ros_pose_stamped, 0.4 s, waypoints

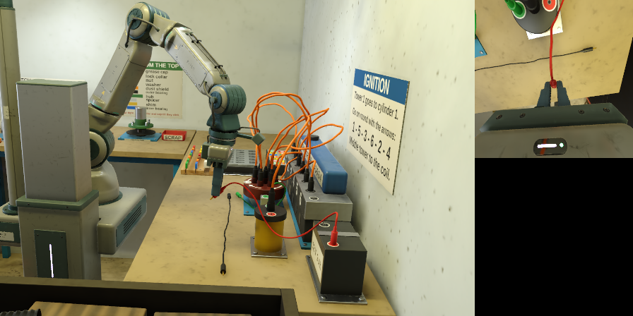R -127 -393 156, 1 8 -100, -100 2 -1, 12. Base. Camera -1145 -524 512, 96 8 -26, 9 -99 4
pose: {position: {x: -0.1269, y: -0.3932, z: 0.1562}, orientation: {x: -0.699, y: 0.713, z: 0.027, w: 0.031}}
gripper: {position: 0.0115}
base: {forward: 0.0000, left: 0.0000, turn_left: 0.000}

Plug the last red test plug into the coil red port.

pose: {position: {x: -0.1396, y: -0.4394, z: 0.1741}, orientation: {x: -0.805, y: 0.584, z: -0.084, w: -0.063}}
gripper: {position: 0.0000}
